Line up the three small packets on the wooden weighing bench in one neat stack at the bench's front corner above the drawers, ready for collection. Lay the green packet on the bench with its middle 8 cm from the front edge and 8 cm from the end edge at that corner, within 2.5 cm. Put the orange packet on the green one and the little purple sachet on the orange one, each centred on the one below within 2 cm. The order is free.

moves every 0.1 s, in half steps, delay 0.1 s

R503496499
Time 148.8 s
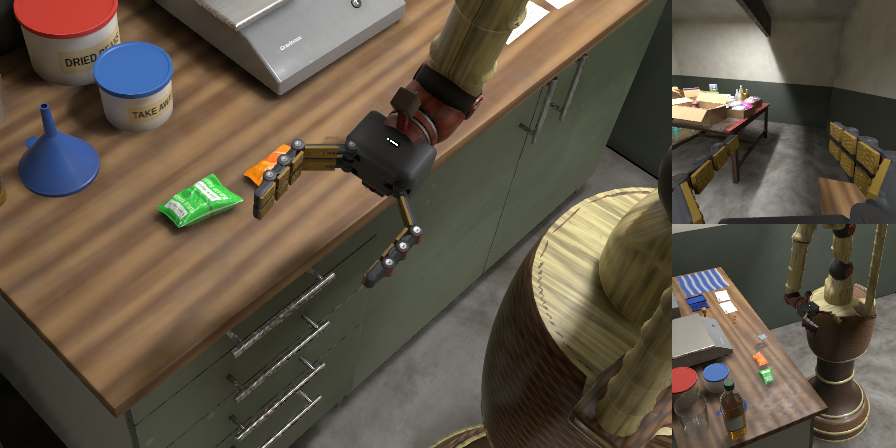C552 R504699399443507418418490557132e569594440

R499500509504502498500
R491508521507502493494
R480518542513504487500
R468528560520508484492
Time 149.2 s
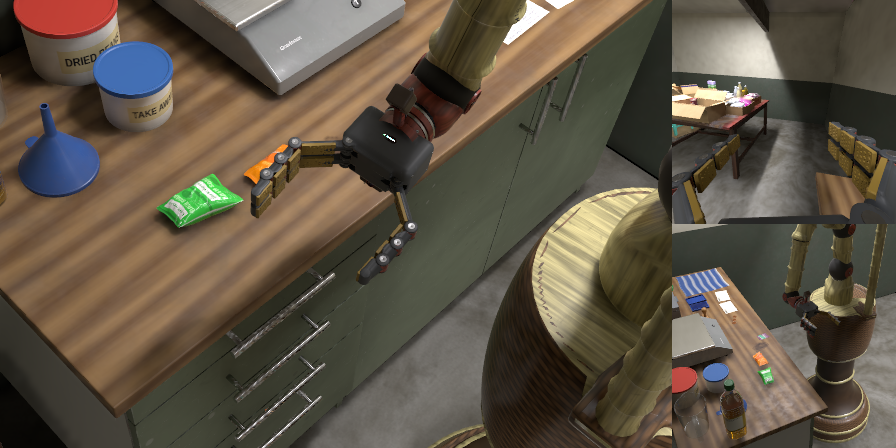C552 R502702403442514420418491557126e570593440

R459534574526510479500
R457538577528510475494
R455538580528512475500
R457538581530512476494
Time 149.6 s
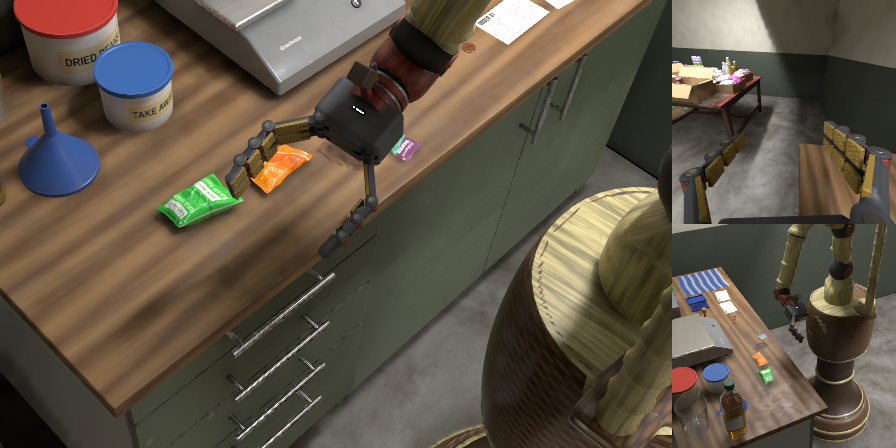C552 R493710418441536428421493561117e571591441

R457538581531512475500
R457538581531512475495
R457538581531512475500
R457538581530512476495
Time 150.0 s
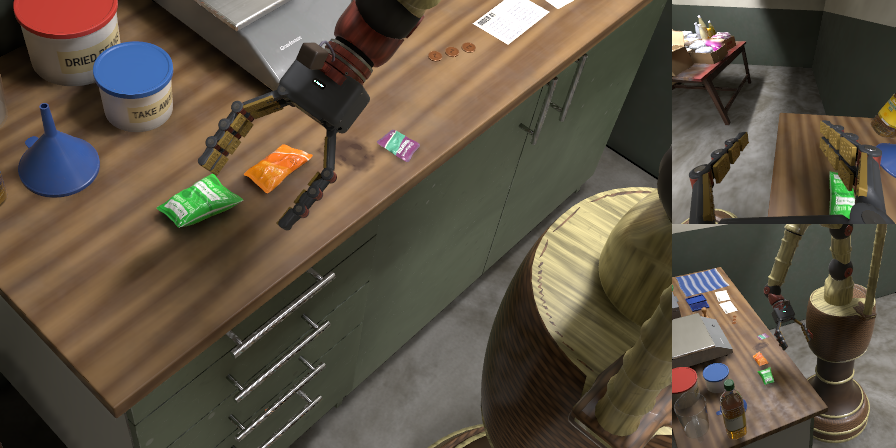C552 R485717433444556439424494565109e569590442

R457538581530512476500
R458540580531512475494
R458540580531512475500
R459544578531512475500
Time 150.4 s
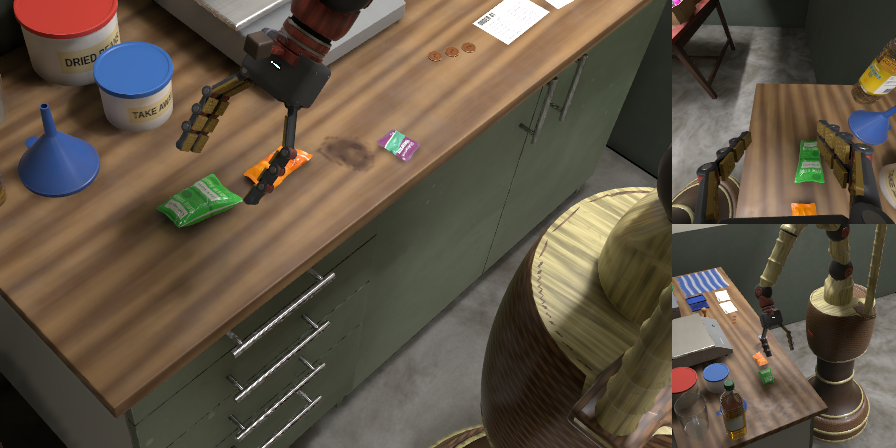C552 R475726449451575456428494569100e564591444

R463548571528510475500
R466552564527510477500
R476546549524508482500
R485536531518506488500
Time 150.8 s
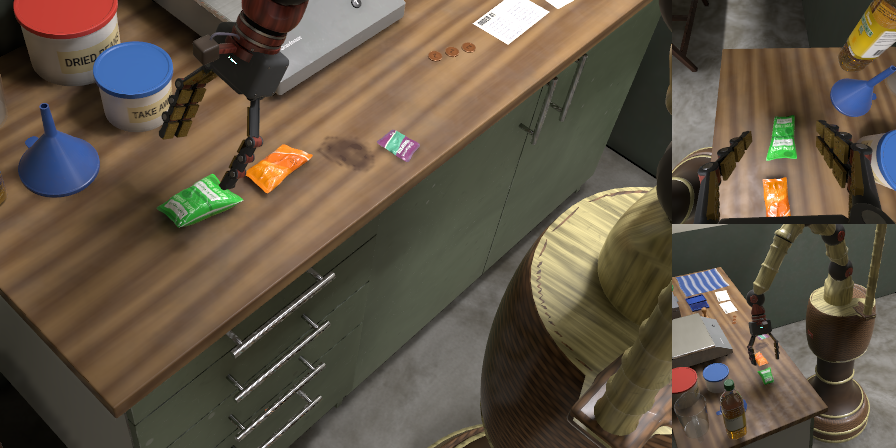C552 R467736463463589473432493573100e554595446

R496520514512504493500
hold
hold
hold
